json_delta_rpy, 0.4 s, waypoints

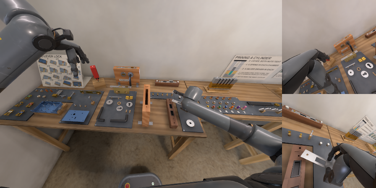R 533 -355 66, -3 4 -100, 71 -71 -5, 11, tips 17 27 108, 25 63 109, 6 45 63, -13 42 57. L 554 247 389, 0 0 -100, -100 0 0, 96, tips 17 13 122, 29 -106 123, 6 -107 125, -18 -107 121. Base. Camera 131 -6 612, 70 -5 -71, -7 -100 0

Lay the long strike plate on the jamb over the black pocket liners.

{"right": {"position": {"x": -1.0, "y": 14.4, "z": 6.0}, "rotation": {"roll": -1.5, "pitch": -1.5, "yaw": 17.2}, "grip": 0.00, "thumb": {"thumb_x": 0.2, "thumb_y": 3.0, "thumb_z": -1.7}, "index": {"index_x": 0.0, "index_y": -5.3, "index_z": -2.4}, "middle": {"middle_x": 0.0, "middle_y": 0.0, "middle_z": -0.1}, "ring": {"ring_x": 0.2, "ring_y": -0.7, "ring_z": 0.5}}, "left": {"position": {"x": -0.1, "y": 0.0, "z": 0.1}}}
